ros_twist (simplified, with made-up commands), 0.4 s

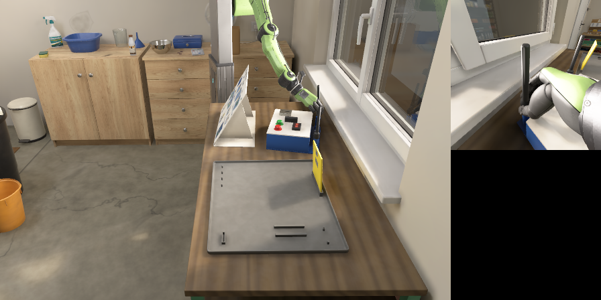R 203 -778 101, 58 -1 -82, 11 -99 9, 17, tips 14 30 124, 23 60 125, 6 63 124, -10 43 56. Base. Camera -601 -2279 825, 19 85 -49, 97 -23 -2

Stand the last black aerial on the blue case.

twist: {linear: {x: -0.001, y: 0.000, z: 0.001}, angular: {x: 0.00, y: 0.00, z: 0.01}}
gripper: {position: 0.002}
thumb: {thumb_x: 0.000, thumb_y: 0.000, thumb_z: 0.000}
index: {index_x: 0.000, index_y: 0.000, index_z: 0.000}
middle: {middle_x: 0.000, middle_y: 0.000, middle_z: 0.000}
ring: {ring_x: 0.000, ring_y: 0.000, ring_z: 0.000}
cmd_vel: {linear: {x: 0.000, y: 0.000}, angular: {z: 0.000}}
